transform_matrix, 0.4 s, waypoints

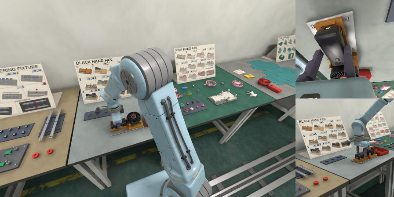R 475 189 51, 1 0 -100, 100 0 1, 49. Base. Camera 20 158 583, 71 -24 -66, -32 -95 0
matrix: -0.004 1.000 0.009 0.475 1.000 0.004 0.000 0.189 0.000 0.009 -1.000 0.051; gripper: 0.049
base: 0.000 0.000 0.000

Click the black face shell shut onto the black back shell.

matrix: -0.005 1.000 0.009 0.469 1.000 0.005 -0.001 0.186 -0.001 0.009 -1.000 0.105
